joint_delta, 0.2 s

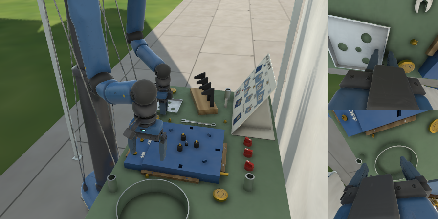R joints 30 3 110 0 -113 -125, 398 -396 183, 0 0 -100, 100 9 0, 94. L joints -35 -26 106 0 -80 44, 228 112 17, 1 0 -100, 15 -99 0, 28. Torso joints 831. Base. Camera 736 -1004 768, -35 78 -52, 91 40 -1

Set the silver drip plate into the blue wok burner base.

L501500497500503499500 B500500500
